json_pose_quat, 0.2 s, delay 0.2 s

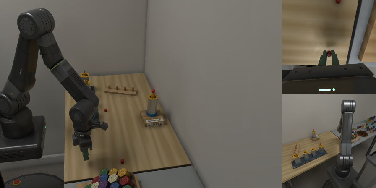R 374 -277 848, 0 0 -100, 13 -99 0, 15. Base. Camera 391 -1177 1672, 20 84 -50, 98 -21 4
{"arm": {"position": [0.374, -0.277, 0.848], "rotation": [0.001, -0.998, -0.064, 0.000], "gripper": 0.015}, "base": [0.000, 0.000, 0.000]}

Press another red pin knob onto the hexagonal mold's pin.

{"arm": {"position": [0.378, -0.229, 0.929], "gripper": 0.000}}
